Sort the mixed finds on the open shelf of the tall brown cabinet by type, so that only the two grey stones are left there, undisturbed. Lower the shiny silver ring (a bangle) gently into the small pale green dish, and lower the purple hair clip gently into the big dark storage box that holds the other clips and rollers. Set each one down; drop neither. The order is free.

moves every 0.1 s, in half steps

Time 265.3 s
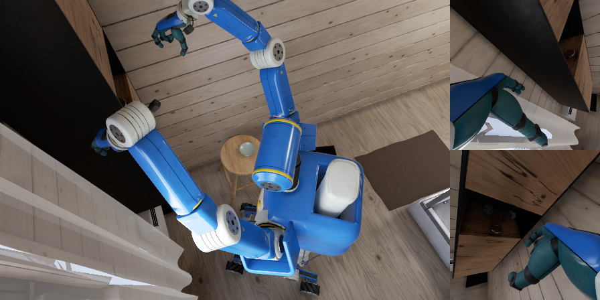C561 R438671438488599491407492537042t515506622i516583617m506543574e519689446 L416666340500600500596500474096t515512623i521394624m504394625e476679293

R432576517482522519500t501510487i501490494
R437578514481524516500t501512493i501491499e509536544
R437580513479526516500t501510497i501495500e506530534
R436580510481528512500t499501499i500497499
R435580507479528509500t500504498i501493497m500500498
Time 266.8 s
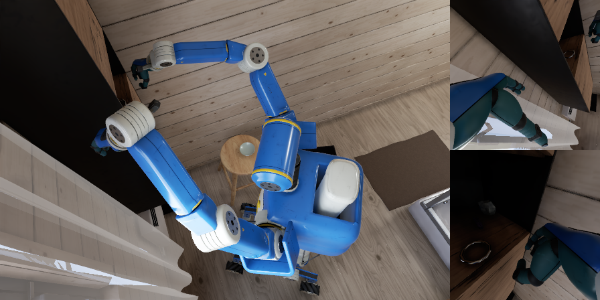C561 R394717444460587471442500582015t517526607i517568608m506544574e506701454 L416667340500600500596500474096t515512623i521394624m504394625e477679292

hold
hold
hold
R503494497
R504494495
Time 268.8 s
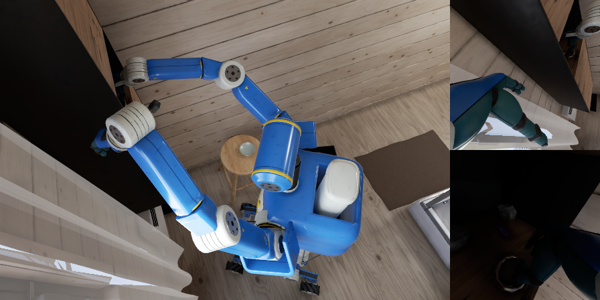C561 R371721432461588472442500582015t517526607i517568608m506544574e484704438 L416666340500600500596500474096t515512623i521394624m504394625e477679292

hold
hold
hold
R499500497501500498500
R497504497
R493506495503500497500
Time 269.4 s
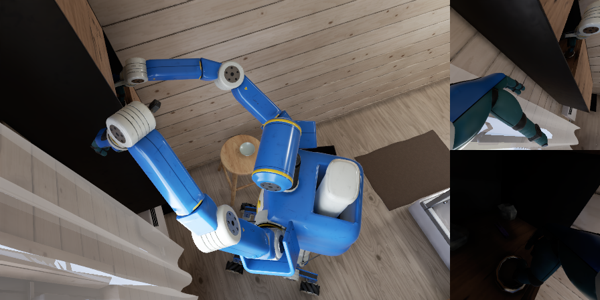C561 R371721432462588473442500582015t517526607i517568608m506544574e484705437 L416666340500600500597500474096t515512623i521394624m504394625e477679292

R493506497
R493506497
R494506498501500498500
R495506496501500496500
R495506496
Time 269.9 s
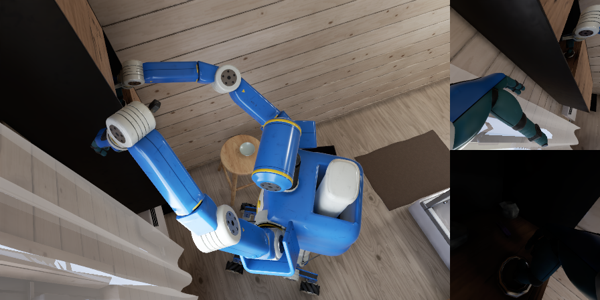C561 R369724431464590474442500582015t517526607i517568608m506544574e481706434 L416666340500600500596500474096t515512623i521394624m504394625e477679292

R493506495503500499500
R495506496503500499500
R498506499
R502506501
R504506500
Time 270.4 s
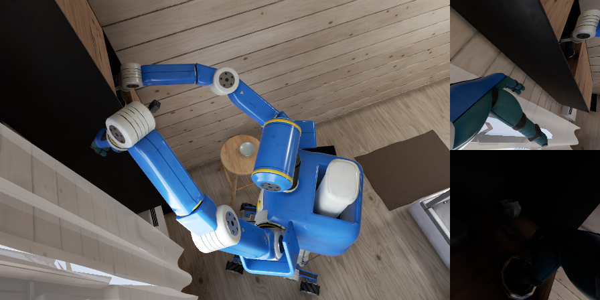C561 R367726431465590475442500582015t517526607i517568608m506544574e479707433 L416666340500600500596500474096t515512623i521394624m504394625e477679292

R504506500
R504506500
R503510499t500499500
R503498499
R500496500
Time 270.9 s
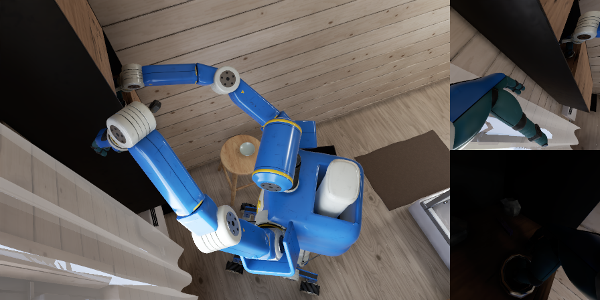C561 R368726431464590475442500582015t518526606i517568608m506544574e480707434 L416666340500600500596500474096t515512623i521394624m504394625e477679292

hold
hold
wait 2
Rt500505500i500495500
hold
Ri500495500
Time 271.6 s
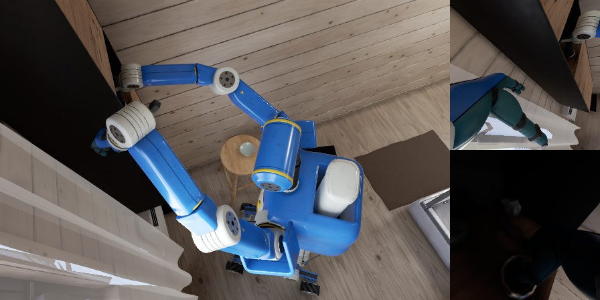C561 R367726431464590475442500582010t518529606i517565608m506544574e479707434 L416666340500600500596500474096t515512623i521394624m504394625e477679292

Rt500502500i501495500
Ri501495500
Rt500502500i501495500
Rt500503500i500495500
Rt500504500i500495500
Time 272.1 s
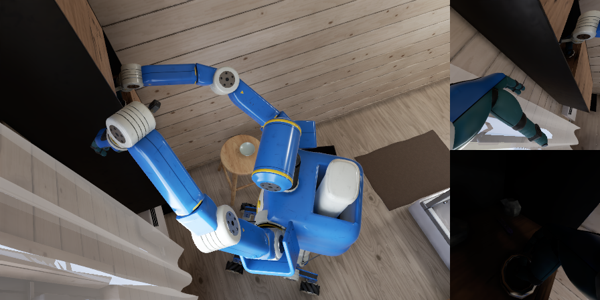C561 R367726431464590475442500582003t518532607i519558608m506543574e479707434 L416666340500600500596500474096t515512623i521394624m504394625e477679292

Rt500504500i500495500
Ri501495500
R503498499t500499499i500499499
R503500499t501501498i501497497m500500498
Rt501503498i501497497m500500497
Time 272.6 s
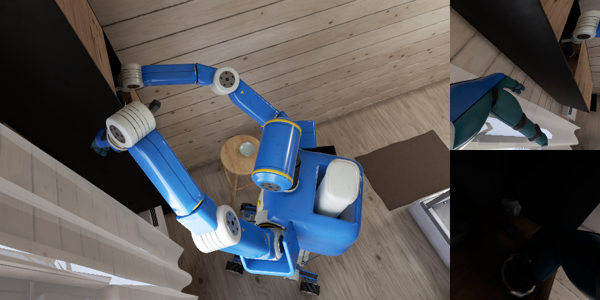C561 R367726431464590475442500582000t518534607i519554608m506543574e479707434 L416666340500600500596500474096t515512623i521394624m504394625e477679292

R503500499m500500497
R503502499t500504499i501496499m500500497
Ri500496499m500500497
R503504499m500500497
Ri500496498m500500497
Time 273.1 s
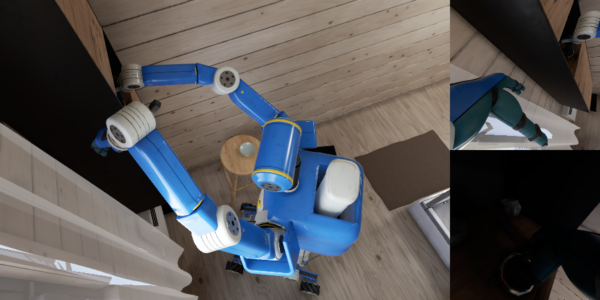C561 R367727431464590475442500582000t518535606i519554608m506544569e480707434 L416666340500600500596500474096t515512623i521394624m504394625e477679292

hold
Rm500500497
hold
Rm500500497
hold
R502498501500500500500
R502496501m500501499
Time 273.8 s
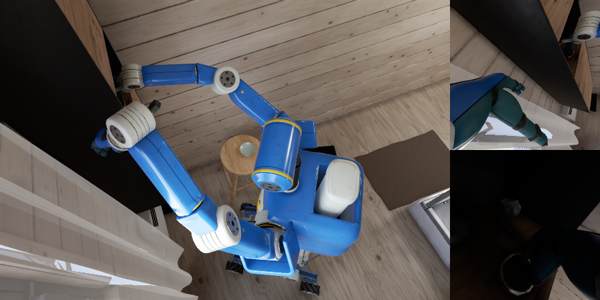C561 R367726431464590475442500582000t518535606i519553608m506544564e480707434 L416666340500600500596500474096t515512623i521394624m504394625e477679292

R504492501497500503500
R506488502
R507482503496500505500
R506480500496500505500
R506478500496500505500
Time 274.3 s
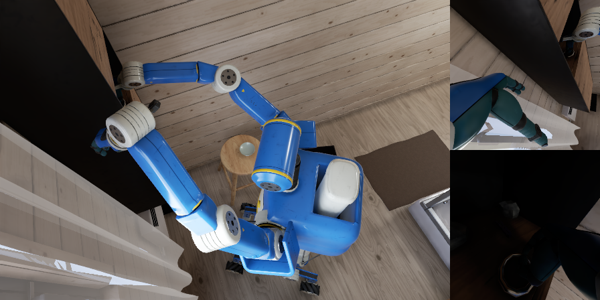C561 R368724432462588473442500582000t518535606i519553608m506545563e481707435 L416666340500600500596500474096t515512623i521394624m504394625e477679292

R504482500496500505500
hold
hold
hold
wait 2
R504498500
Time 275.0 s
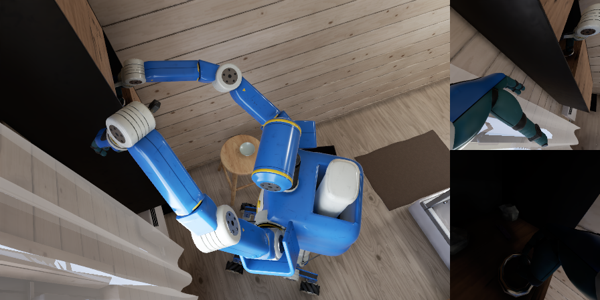C561 R368722432460587471442500582000t518535606i519553608m506545563e482706436 L416666340500600500596500474096t515512623i521394624m504394625e477679292

R506498500
hold
hold
hold
R524492509
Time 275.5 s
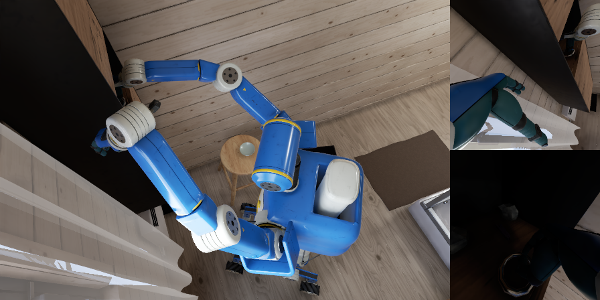C561 R368722432460587471442500582000t518535606i519553608m506545563e482706436 L416666340500600500596500474096t515512623i521394624m504394625e477679292

R548488520
R569484533502502501500
R576484536
R578482536
R576484536
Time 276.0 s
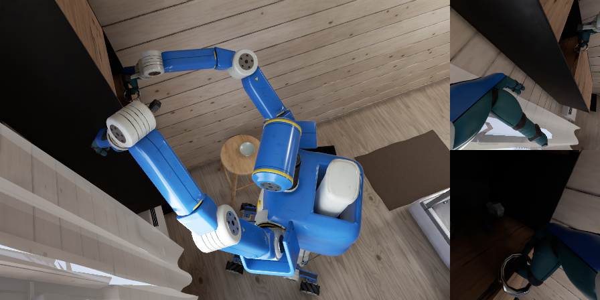C561 R383720439459587472443499582000t518535607i519553608m506545563e496703448 L416666340500600500596500474096t515512623i521394624m504394625e477679292

R574484535
R579488534
R587498535502500501500
R595514538505504504500e588512549
R586540544514512509500
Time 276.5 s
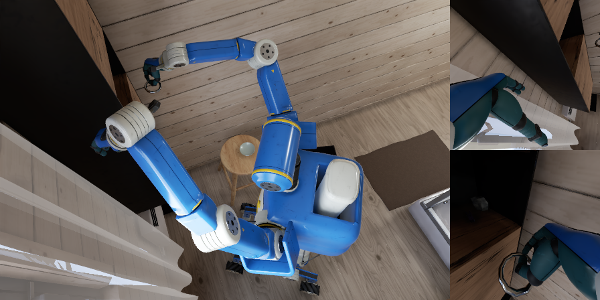C561 R405720449457587475445496583000t518535606i519553608m506545563e516704461 L416666340500600500596500474096t515512623i521394624m504394625e477679292

R572564547520518516500
R562582545521522517500t500504497
R556588543521524517500
R552592539520528516500
R551592534516528515500
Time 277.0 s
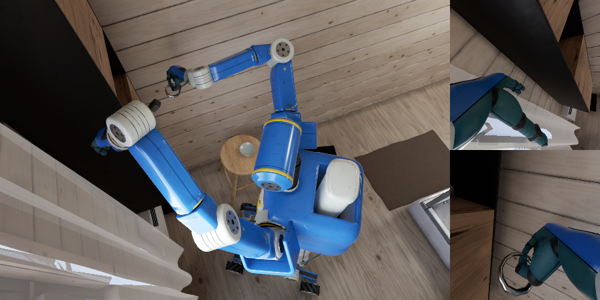C561 R419741461442581501465474590000t518535606i519553608m506545563e533714471 L416666341500600500596500474096t515512623i521394624m504394625e476679293

R550592532514528514500
R551596530512530513500
R549598527510532512500e496518509
R546598524507532509500
R545598522505532508500
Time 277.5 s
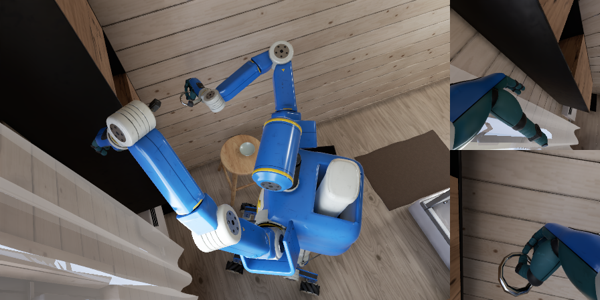C561 R431766470437574524492464593000t518535606i519554608m506545563e535721474 L416666341500600500597500474096t515512623i521394624m504394625e476679292

R544602519503534508500
R544602519502534507500
R545600517500534506500e436512495
R546600513498534506500
R545598511496534505500
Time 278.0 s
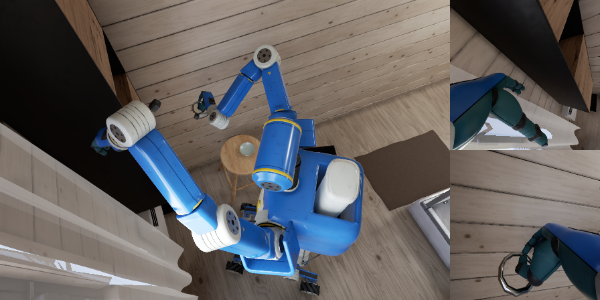C561 R442791475442570541521464591000t518535606i519554608m506545563e522725475 L416666341500600500596500474096t515512623i521394624m504394625e476679292

R545600511494536504500
R546600509493536506500
R547600507493536506500
R549600506492536503500
R549600506490536503500e449556493
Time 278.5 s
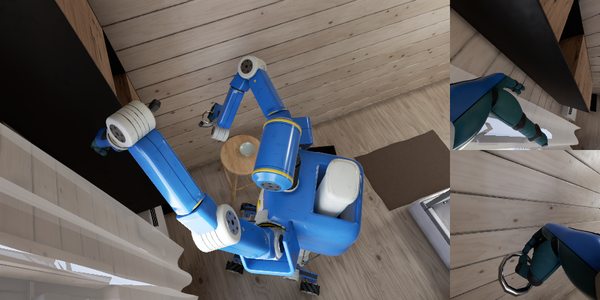C561 R454817478454571553549470582000t518535606i519554608m506545563e507736474 L416666341500600500596500474096t515512623i521394624m504394625e477679292

R550600504490536505500
R551598502488534504500
R551596502488534504500
R551596502488536504500
R553596501485536505500
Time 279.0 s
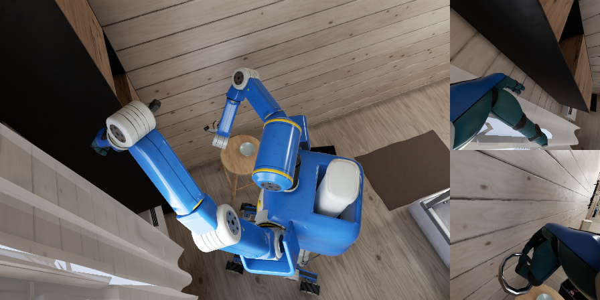C561 R466840479466574558570479568000t518535606i519554608m506545563e500752474 L416666341500600500596500474096t515512623i521394624m504394625e477679292

R554596499485534505500
R555594497485534505500
R556594498486534503500
R556592498486534503500
R559592497485534505500e506554496
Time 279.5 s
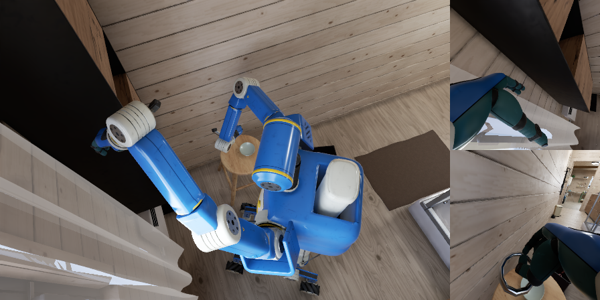C561 R481867479482580557589489543000t518535606i519554608m506545563e500767474 L416666341500600500596500474096t515512623i521394624m504394625e477679292

R559592497483534504500
R559592497483534504500
R560592495483534504500
R560590495485534505500
R559584497485534505500
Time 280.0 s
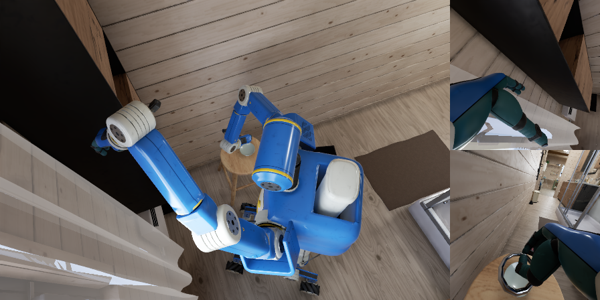C561 R496891478495587550599497516000t518535606i519554608m506545563e504780473 L416666341500600500596500474096t515512623i521394624m504394625e477679292

R549570495488528504500
R537550497490520503500
R520526497495510502500
R509506499497504501500
hold
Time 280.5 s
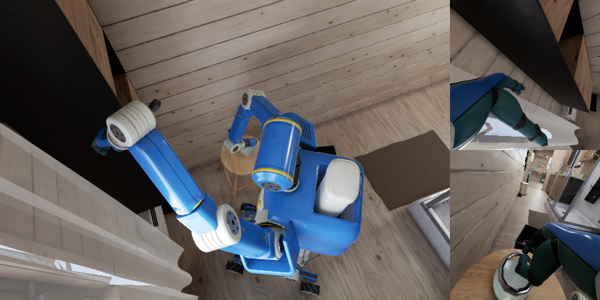C561 R503900477499589545600499504000t518535606i519554608m506545563e508787472 L416666341500600500596500474096t515512623i521394624m504394625e477679292

R501496498
hold
R500506500
R503524503
R506538507
R510542506
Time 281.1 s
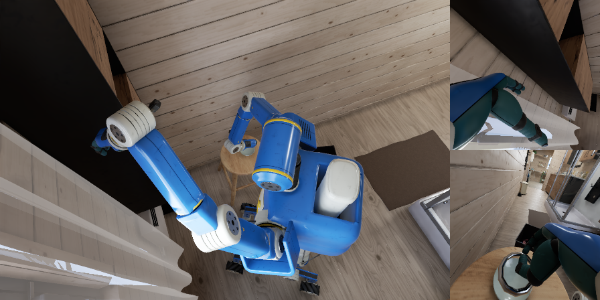C561 R503905478499589545600499504000t518535606i519554608m506545563e508791471 L416666341500600500596500474096t515512623i521394624m504394625e476679292

R514536503
R518528503501498496500
R519522501500498494500
R515522499501500492500
R509524499501500492500
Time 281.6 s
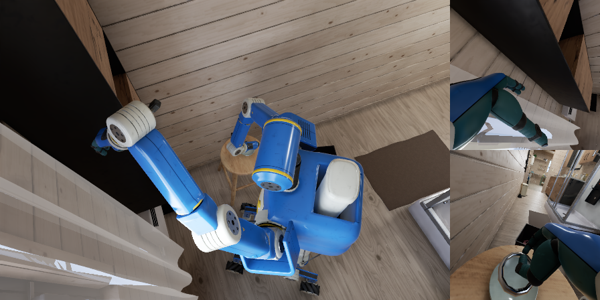C561 R507913479502589545600496504000t518535606i519554608m506545563e508798467 L416666341500600500596500474096t515512623i521394624m504394625e477679292

R505524498501500492500
R503522499501500492500
R501522498500500494500
R501516498501500496500
R501506498501500498500
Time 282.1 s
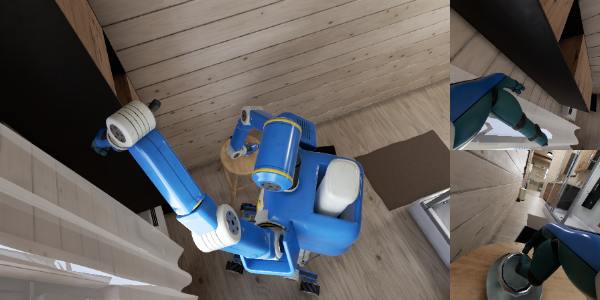C561 R508919479508589545599489504000t518535606i519554608m506545563e506805461 L416666341500600500596500474096t515512623i521394624m504394625e477679292

R501500498
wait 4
R500496500
R500494500
hold
hold
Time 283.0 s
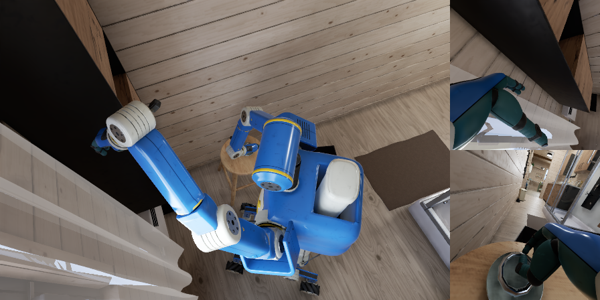C561 R508920479508589545599489504000t518535606i519554608m506545563e506806461 L416666341500600500596500474096t515512623i521394624m504394625e476679292

hold
R498500499
R500502500
R501506498
R501506498
R501508496t500503499
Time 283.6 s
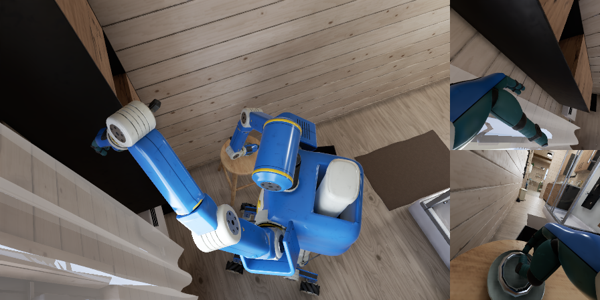C561 R507921479508589545599489504000t518535606i519553608m506545563e506807460 L416666341500600500596500474096t515512623i521394624m504394625e476679292

R501506498
R503506499
R500506500
R501508498
R501496498
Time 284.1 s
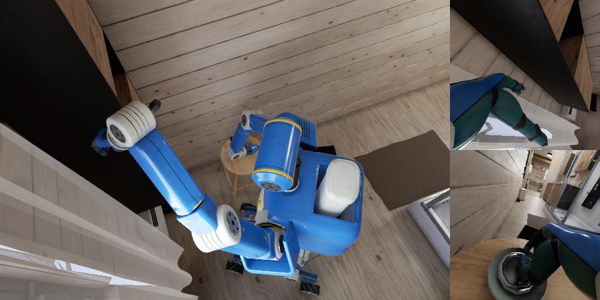C561 R507923479508589545599489504000t518535606i519553608m506545563e506809458 L416666340500600500596500474096t515512623i521394624m504394625e476679292

R501492498
hold
hold
hold
hold
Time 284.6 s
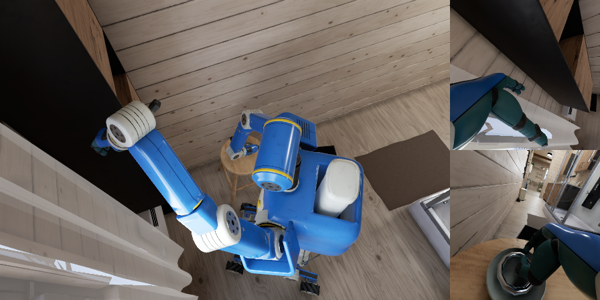C561 R507923479508589545599489504000t518535606i519553608m506545563e506809458 L416666341500600500597500474096t515512623i521394624m504394625e476679292

hold
Rt500501499i500499499
Rt500499500i500501500
Rt500496501i500503500
Rt500494501i499505500
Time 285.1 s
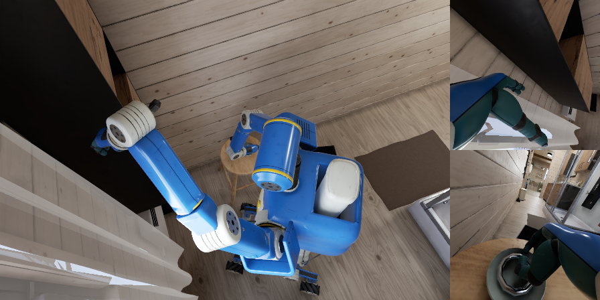C561 R507923479508589545599489504001t518533607i519554608m506545563e506809458 L416666341500600500596500474096t515512623i521394624m504394625e476679292

Rt500496500i499509500m500499505
Rt500501499i499509500m500500506
Ri499507500m500500506
Ri499505501m500500506
R498498499m500499505
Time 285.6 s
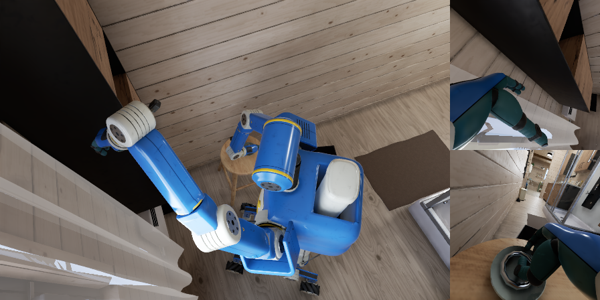C561 R507923479508589545599489504008t518532606i517565608m507544571e506809458 L416666341500600500596500474096t515512623i521394624m504394625e476679292

R496498499i500501500
R494498498m500500502
R494496498i500499500
R496496499i500497500
hold
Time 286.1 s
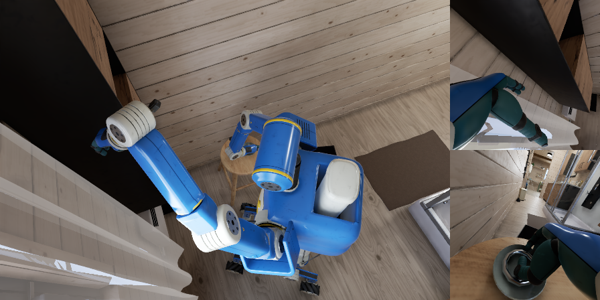C561 R506923479508589545599489504007t518532606i518565608m507543574e506809458 L416666341500600500596500474096t515512623i521394624m504394625e476679292

R501486498
R501472498
R500462500i500499500
R502460501
R502450501
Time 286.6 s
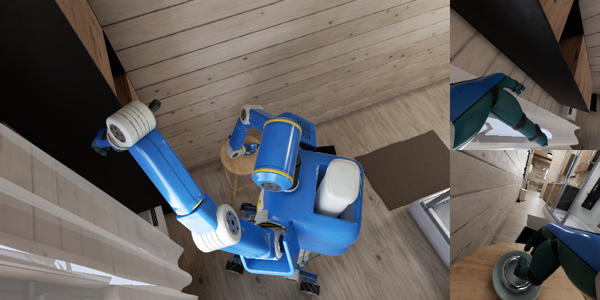C561 R506916479508589545599489504006t518532606i518562608m507543574e506804462 L416666341500600500596500474096t515512623i521394624m504394625e476679292

R503438499501500498500
R503436499
R501446498
R501466498
hold
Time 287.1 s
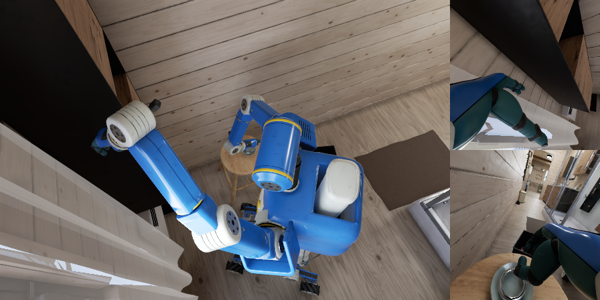C561 R506905479508589545599488504006t518532606i518562608m507543574e507793469 L416666341500600500597500474096t515512623i521394624m504394625e477679292

hold
hold
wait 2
Rt500497504i499503505
Rt500487514i497515515
Rt499472518i496531517
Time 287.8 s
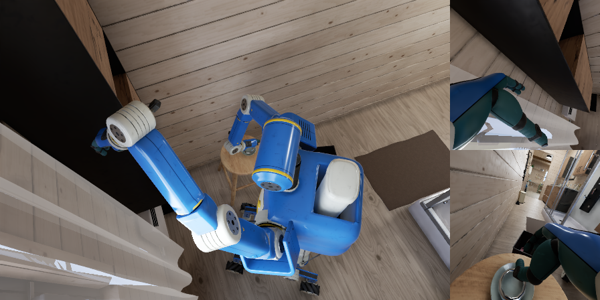C561 R506905479509589545599488504020t518524616i515573620m507544574e507793469 L416666341500600500596500474096t515512623i521394624m504394625e476679292

Rt498463512i499535509
Rt498471503i501522501
Rt498484498i501512498
Rt499493498
Ri500503499
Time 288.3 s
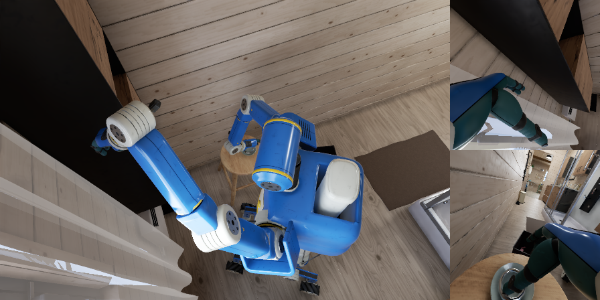C561 R506905479509589545599488504072t515488623i515605624m507544574e507793469 L416666341500600500596500474096t515512623i521394624m504394625e477679292

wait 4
R498494499502500501500t500502501i500498501
R487476495505494504500t500518502i500482502
R471456491509486505500t500517502i500483502
R454434485512478509500i500488500
R445420481515474510500t500508499i500491499
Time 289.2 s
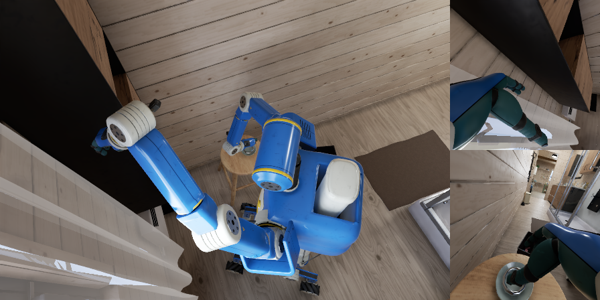C561 R501897478502586550599491512047t515504625i515588626m507544574e505788470 L416666341500600500597500474096t515512623i521394624m504394625e477679292

R439412479515472512500t500510500i500489500
R437410480515470512500t500511500i500488500
R438408483517470513500t500511500i500489500
R439408481517470513500t500509500i500495500
R439408481515470512500t500500499i500496500
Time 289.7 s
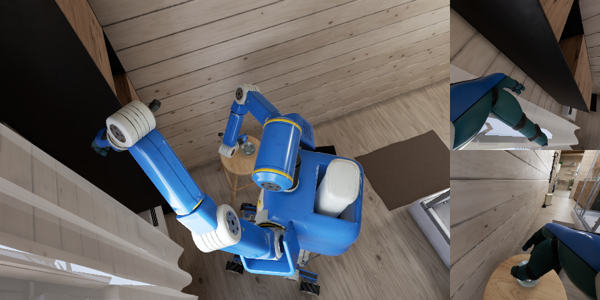C561 R485875474479578558593499536024t515519625i515573625m507544574e500776472 L416666341500600500596500474096t515512623i521394624m504394625e477679292

R439408481515470510500t501510498i502486497m500500498e477450498
R441408482515470510500t500503499i500496499m499500500e478450496
R441406482515470512500t501512498i501491498m500500498e484448498
R443408482513472511500t499498501i499507502m500500501e488452498
R441406482513470511500e490446498
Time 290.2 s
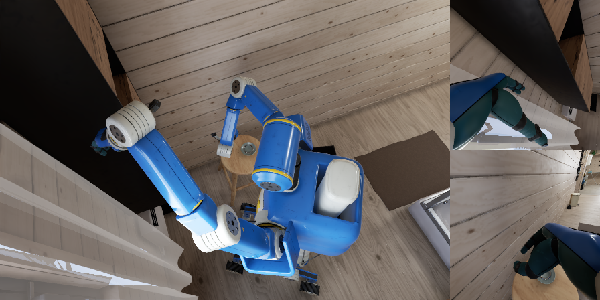C561 R469853470457569559581501558012t516527623i516564624m506543573e497763472 L416666340500600500596500474096t515512623i521394624m504394625e477679292

R443406480512470509500i499507501
R445406481512472509500
R445404481509472510500
R444404483509472510500
R446402484510472508500
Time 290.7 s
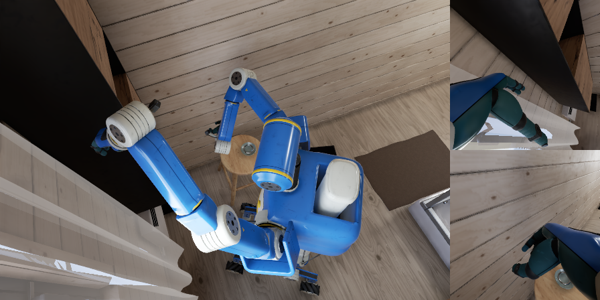C561 R453829465438560551564501577020t515522624i515571625m506544574e497749472 L416666340500600500596500474096t515512623i521394624m504394625e477679292

R447402482508472507500
R448402480508472507500
R448402480506474507500e522440498
R450400481506474507500e527442497
R451400481504476506500e531446497
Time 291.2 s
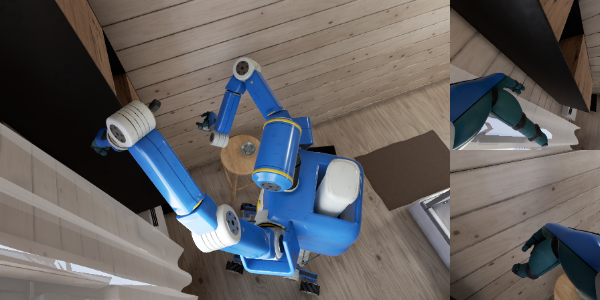C561 R440806461425554538545500589020t515522624i515571625m506544574e502735472 L416666341500600500596500474096t515512623i521394624m504394625e477679292

R451398481505476504500
R451398481505476504500
R451398481503476503500
R453398482503478503500
R454398480501478503500
